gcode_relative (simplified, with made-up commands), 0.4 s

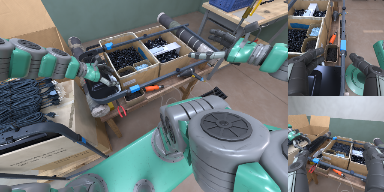R 230 -433 1222, 94 25 -22, 27 -96 8, 126, tips 0 -75 146, 12 74 147, -12 74 147. L 432 -116 1038, 1 -72 -70, -100 4 -5, 60, tips 0 42 146, 12 -36 147, -12 -36 147. Camera 10 -37 1478, 46 -29 -84, -53 -85 0

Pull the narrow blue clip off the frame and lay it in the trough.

T2 G91 G1 X-19.5 Y-65.8 Z-33.8 A8.5 B2.6 C-2.9 S62.0
T2 M100 (thumb) 0.0 12.0 1.4
T2 M100 (index) 0.0 -15.1 2.0
T2 M100 (middle) 0.0 -15.1 2.0
